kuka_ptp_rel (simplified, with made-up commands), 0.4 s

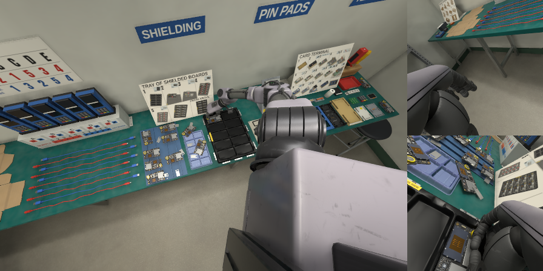R joints -23 53 66 112 -36 -79, 248 -600 9, 0 0 -100, 93 36 0, 0, tips 16 38 108, 21 53 110, 5 43 74, -11 40 66, -27 38 59. L joints -43 43 134 9 -52 37, 299 360 194, 0 0 -100, -100 0 0, 96, tips 15 12 123, 26 -105 124, 5 -106 125, -16 -106 122, -40 -102 103. Torso joints 614. Base. Head -76 66. Camera 174 -58 900, 10 -40 -91, -97 -24 0

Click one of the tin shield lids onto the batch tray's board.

R: PTP_REL {A1 0.97, A2 -0.75, A3 -1.16, A4 -0.45, A5 -0.58, A6 -0.67}
R: GRIP(0.3)
R: SET_thumb({thumb_x -0.2, thumb_y 2.5, thumb_z -1.0})
R: SET_index({index_x -0.4, index_y -3.7, index_z -1.7})
R: SET_middle({middle_x 0.0, middle_y 0.2, middle_z 0.0})
R: SET_ring({ring_x 0.0, ring_y 0.2, ring_z 0.0})
R: SET_little({little_x 0.0, little_y -0.2, little_z 0.0})
L: PTP_REL {A1 -0.05, A2 0.13, A3 -0.01, A4 -0.02, A5 0.06, A6 0.14}
